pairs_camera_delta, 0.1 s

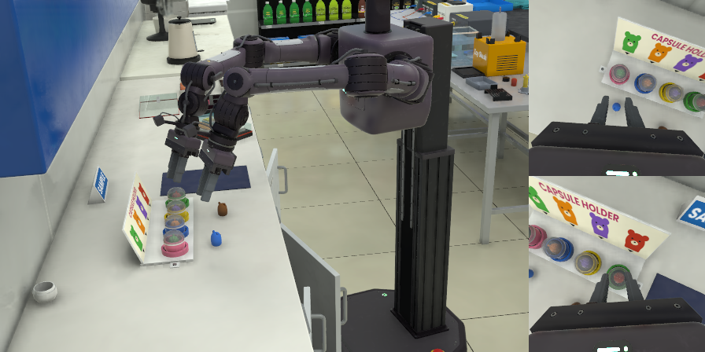R -250 0 1856, -27 95 15, -57 -29 77, 29. L -146 42 1615, -33 92 23, -35 -34 87, 29. Base. Camera 1664, -6 -92 -39

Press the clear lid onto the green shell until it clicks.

R: position x=+11 y=-38 z=-10 rotation rx=-0.3 ry=+0.0 rz=+0.1 grip=+40 | L: position x=+0 y=+0 z=+0 rotation rx=-0.1 ry=+0.0 rz=+0.0 | base forward=+0 left=+0 turn_left=+0.0
